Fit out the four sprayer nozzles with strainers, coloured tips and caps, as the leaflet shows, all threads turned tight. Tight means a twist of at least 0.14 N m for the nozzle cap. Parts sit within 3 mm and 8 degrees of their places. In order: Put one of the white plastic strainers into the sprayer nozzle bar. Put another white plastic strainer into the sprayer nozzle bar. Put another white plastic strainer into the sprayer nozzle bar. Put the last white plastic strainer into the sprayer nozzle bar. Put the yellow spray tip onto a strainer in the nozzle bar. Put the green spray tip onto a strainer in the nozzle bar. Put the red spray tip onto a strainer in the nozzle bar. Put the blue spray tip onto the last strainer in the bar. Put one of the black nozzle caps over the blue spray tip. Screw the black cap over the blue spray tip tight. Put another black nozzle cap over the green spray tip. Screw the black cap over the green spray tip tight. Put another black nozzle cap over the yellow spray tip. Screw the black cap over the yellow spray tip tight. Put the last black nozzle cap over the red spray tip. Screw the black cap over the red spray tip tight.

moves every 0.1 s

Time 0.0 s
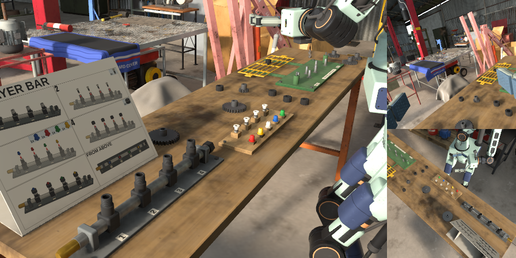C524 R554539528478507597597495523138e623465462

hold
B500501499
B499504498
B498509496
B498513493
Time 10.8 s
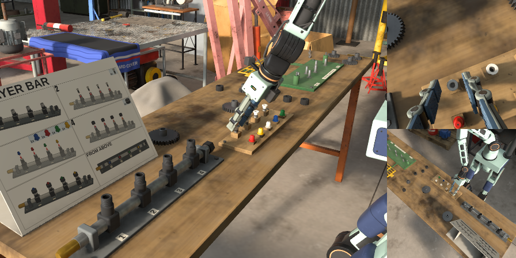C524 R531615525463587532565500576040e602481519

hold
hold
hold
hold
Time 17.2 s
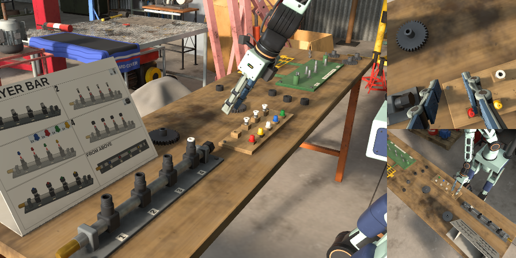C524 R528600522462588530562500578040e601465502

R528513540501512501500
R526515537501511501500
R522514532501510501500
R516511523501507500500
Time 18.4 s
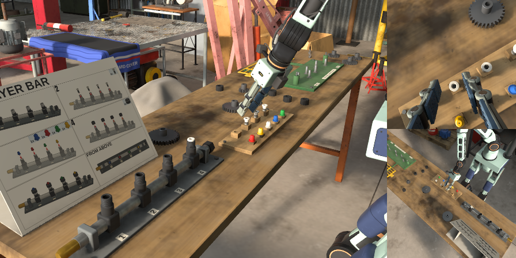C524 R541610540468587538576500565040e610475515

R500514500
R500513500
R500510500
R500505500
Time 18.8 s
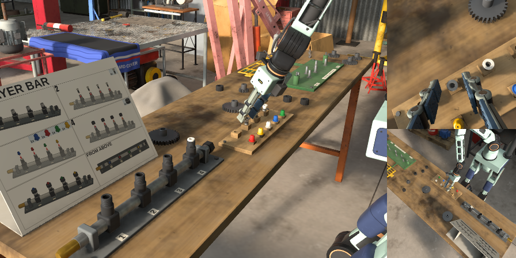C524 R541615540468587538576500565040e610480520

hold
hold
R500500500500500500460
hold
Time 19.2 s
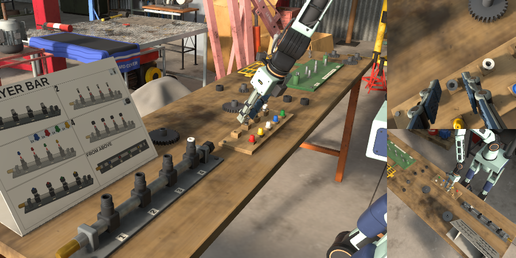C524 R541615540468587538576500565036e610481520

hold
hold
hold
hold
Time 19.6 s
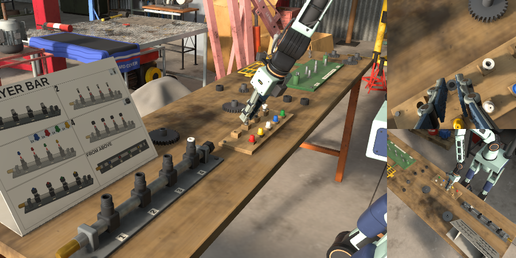C524 R541615540468587538576500565018e610481520

hold
hold
R500492500
R500482499
R499470497500499500500
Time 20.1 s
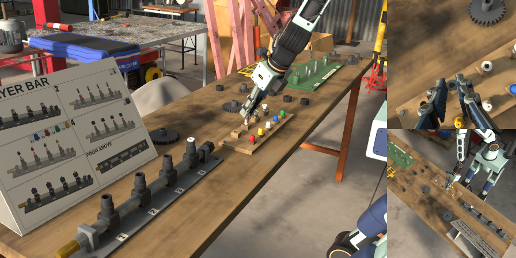C524 R541610539467587538576500566018e610477517

R496463494500498500500
R491461487500496499500
R486466477499494499500e490468456
R480475466499491499500e488477463
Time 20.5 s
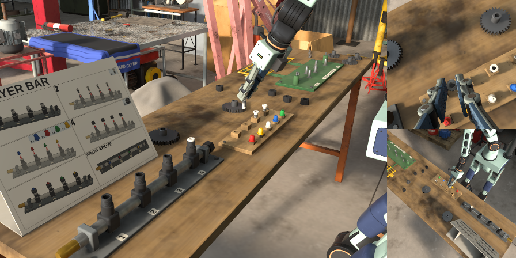C524 R536594532465587535571499571018e608461499

R475485457499488499500e485486472
R472493453499487499500e484493482
R472499453499487499500e484498490
R472501452499486499500e484502495
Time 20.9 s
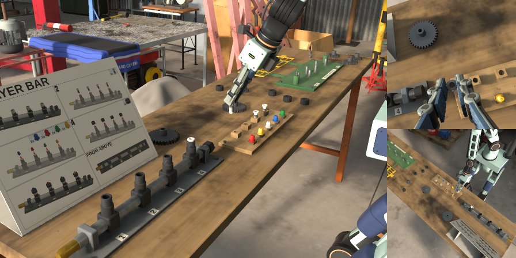C524 R524592511461588527556499583018e601457490

R472501452499486500500
R471500452499487500500
R471500451499487500500
R471501451499486501500
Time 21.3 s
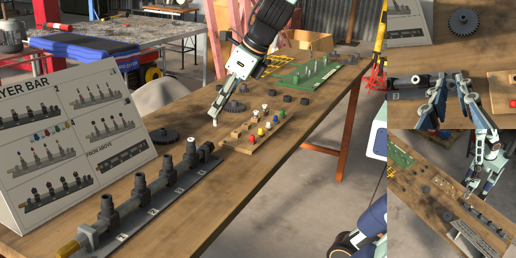C524 R511592490457588518538499593018e593458488

R472500452500486501500
R472500453500486501500e479509501
R472500452500487502500
R473501454500487502500
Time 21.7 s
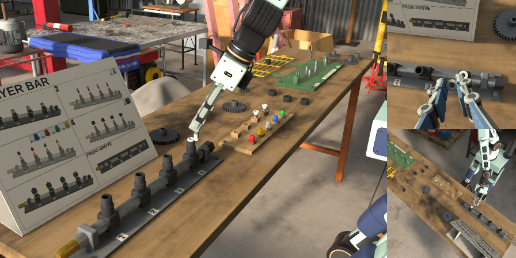C524 R498592469453588509518499598018e582462488

R475500458500488502500
R481500468500491502500
R489500481499495502500
R495499492499497501500
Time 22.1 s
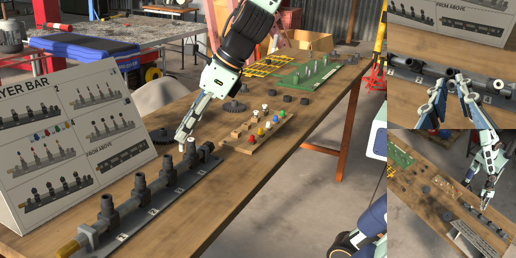C524 R491592457450587504507500600018e575466486

hold
R500500500
hold
R499500500
R495501500
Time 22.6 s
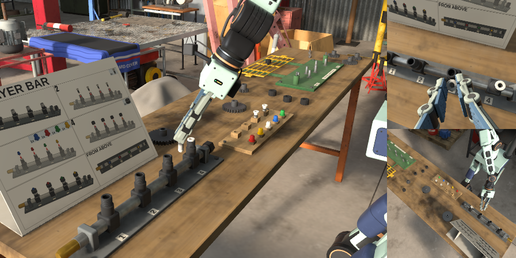C524 R491592457450587503506500600018e575466486

R489501500
R484501501
R482502501
R486503501e491509505
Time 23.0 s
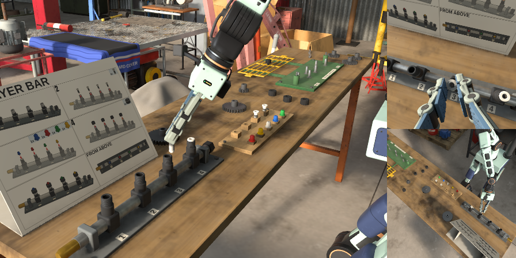C524 R485593457450587503506500600018e571469486

R493505501
R498506501
R499508500
R500513500
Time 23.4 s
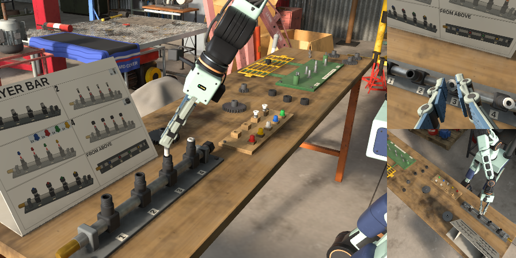C524 R483596458450587503506500600018e568472488

R500516500
R500516500
R500513499
R500507500
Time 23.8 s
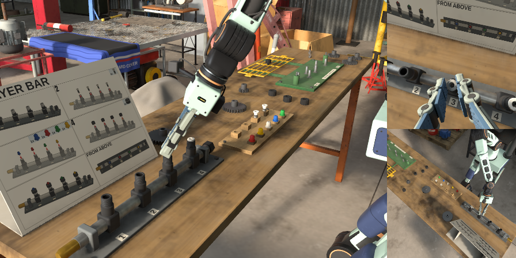C524 R483602458450586503506500600018e565476490

hold
hold
R500502500500500500522
hold
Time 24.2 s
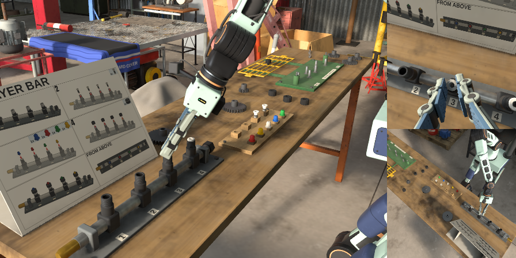C524 R483602458450586503506499600018e564476491

hold
hold
hold
hold
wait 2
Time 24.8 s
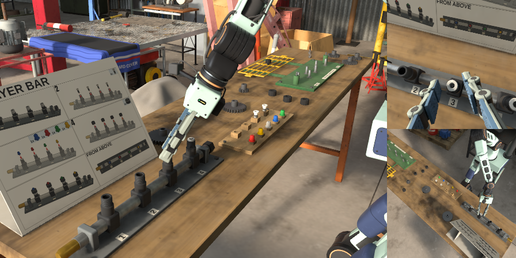C524 R483603458450587503506499600040e564477491

R500493501
R503487504500501500500
R512486517500505499500
R521490530499509498500e523485504
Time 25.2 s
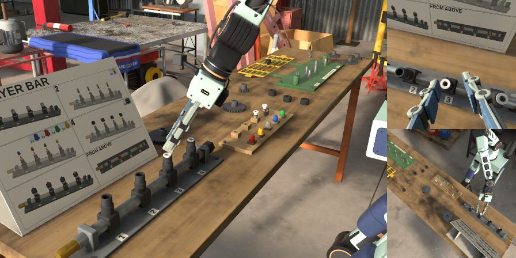C524 R486598462451587506511499599040e568472489

R526495540499511498500e525487508
R529498544500512498500e525487508
R530499544500512498500
R530500544500512498500
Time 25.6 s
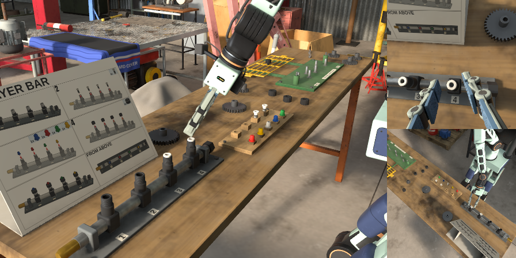C524 R499597481455588513528500596040e580467492

R530500544500512499500
R530501544500512499500
R530501544500512499500
R530500544501512499500e521495506
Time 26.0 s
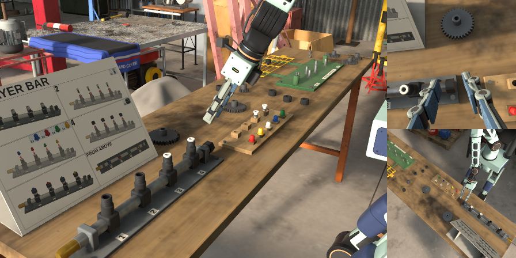C524 R513597501459589521545500589040e589463494

R530500544501512499500e521496507
R530500544501512500500
R530501544501513500500
R530503544501513500500
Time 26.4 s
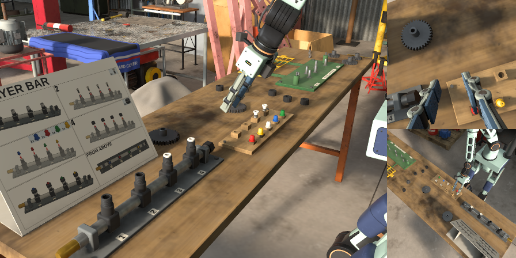C524 R527597520463588529561499579040e599462497

R530505545501512500500
R530508544502512501500
R530511544502513501500
R528513542502512501500
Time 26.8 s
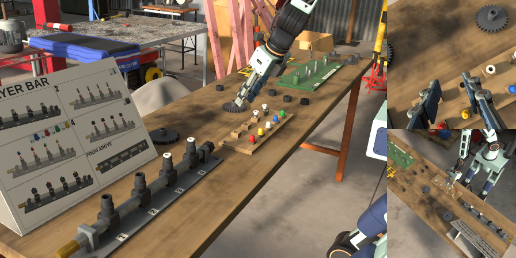C524 R540601539468587537575499567040e607465504

R527515540502512501500
R525516536502511502500e521520525
R519512527502508502500e518517519
R512507517501505501500e510510511
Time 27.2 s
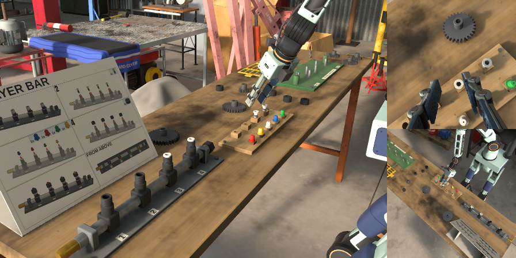C524 R550607553471586543583500556040e615472513

R505503507e504504505
hold
hold
hold
R500505500
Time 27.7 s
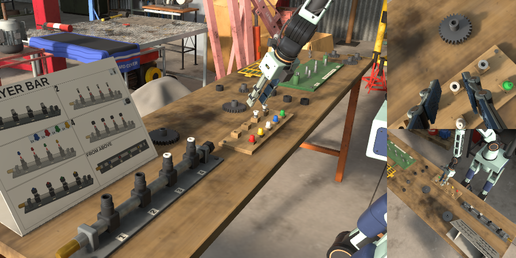C524 R551607554472586543584500555040e616473514

R500510500
R501513501
R501514500
R501513500
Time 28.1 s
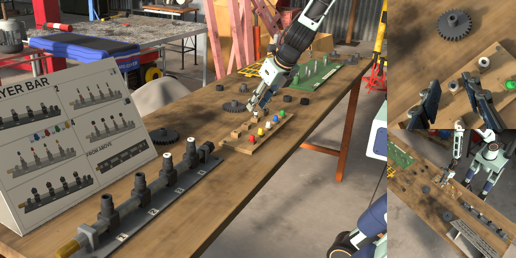C524 R551613554472586543584499555040e616478519

R500510500
R500505500
hold
hold
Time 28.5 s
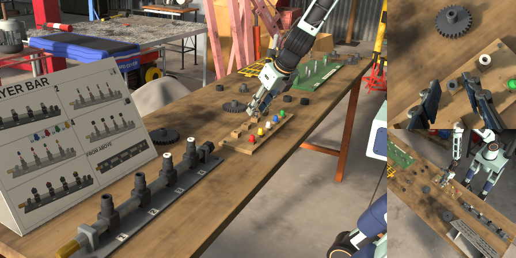C524 R551615554472586544584500555040e616481521

R500500500500500500460
hold
hold
hold
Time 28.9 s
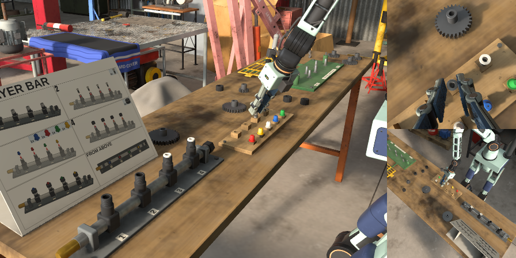C524 R551615554472586544584500555018e616481521

hold
hold
hold
hold
R500493500
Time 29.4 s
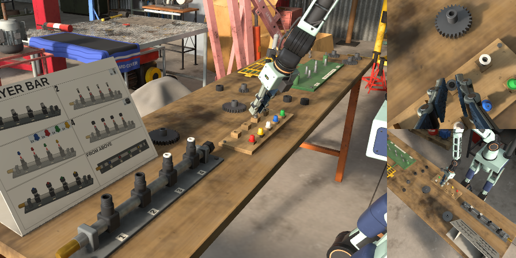C524 R551615554472586544584500555018e616481521

R500484500
R499472498
R497464495500499500500
R493463489499497499500
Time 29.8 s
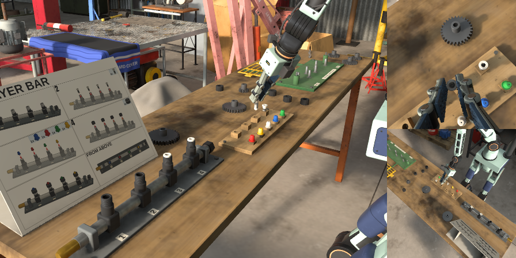C524 R550602552472586543583499556018e615470511

R487465480499495499500
R480473470499492498500
R476482462499490498500
R473491456498489498500e486489477
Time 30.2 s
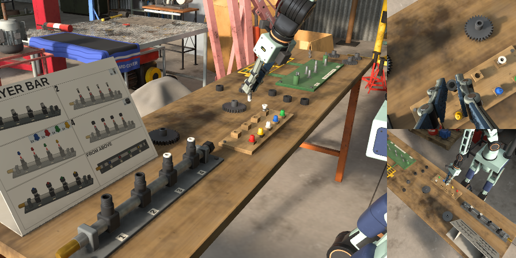C524 R541592538469587538575498566018e608458494

R472497454498488498500
R473500455498487499500
R472501455498487499500
R472501455498488499500
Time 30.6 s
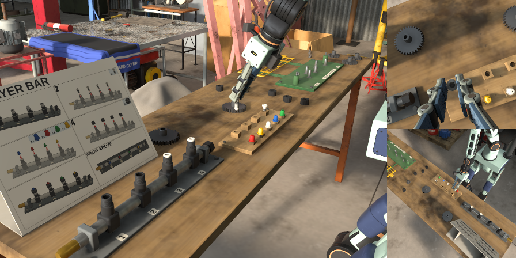C524 R528591518464589530562498579018e601456489

R472501454499488499500
R473500455499488500500
R473500454499488500500e486504499
R472500454499487500500
